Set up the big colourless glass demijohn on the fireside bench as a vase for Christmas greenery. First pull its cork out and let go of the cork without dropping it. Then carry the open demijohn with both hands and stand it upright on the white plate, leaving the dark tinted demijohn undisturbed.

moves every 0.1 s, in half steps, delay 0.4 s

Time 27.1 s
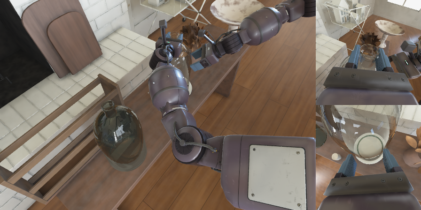C552 R534663436423562514517498599071e648609458 L512631444534512593594500466049e519630317

hold
hold
hold
hold
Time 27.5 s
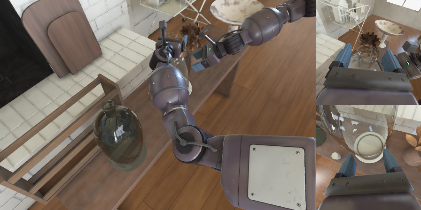C552 R535663436423562515517498599071e648610458 L512632444534512593594499466080e520630317

hold
hold
hold
R497498499 L499496498
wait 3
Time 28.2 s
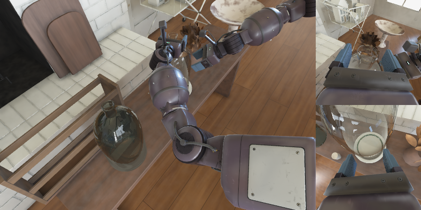C552 R535663436423562515517498599071e648610458 L512632444534512593594499466080e520630317

R506496499 L496494493500500500514
R516494496500500500524 L493488481
R530490494 L487480464
R543490492 L484472450e467488447
R552488492 L487464439e461482435
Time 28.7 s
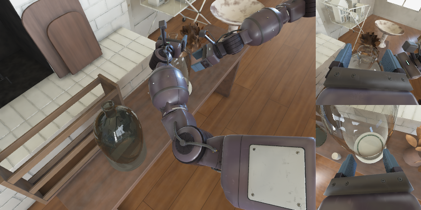C552 R534663436423562515517498599071e648609458 L512632444534512593594499466080e519630316

R557486489 L499454436
R555484488 L520448441
R548488489 L537444448
R535492494 L538454463
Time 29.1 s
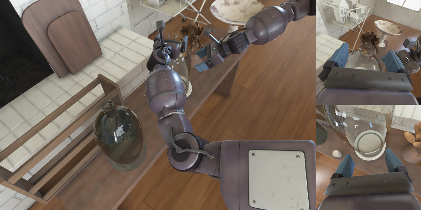C552 R541662435423562515517498599094e655608460 L509627436533512593594500466094e513628306

R522496496 L526470476
R511498499 L513488489
L505496497
R500498500
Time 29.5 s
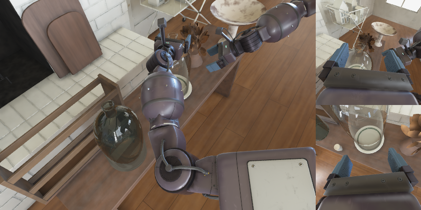C552 R552659433423562515517498599094e663604461 L514617424533513593594499466094e506621294

hold
hold
hold
hold
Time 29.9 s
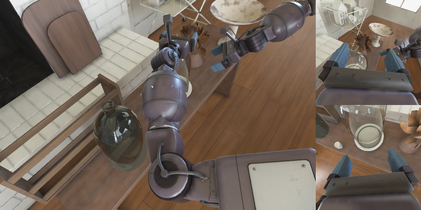C552 R554658432423562515517498599094e665604461 L516614422534512593594499466094e505619293

hold
hold
hold
hold
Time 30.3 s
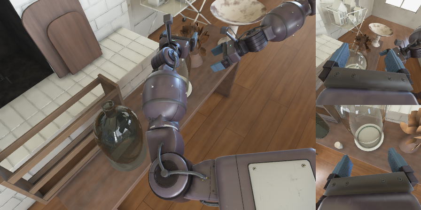C552 R554658432423562515517498599094e665604461 L516614422534512593594499466094e505620293

hold
hold
hold
hold
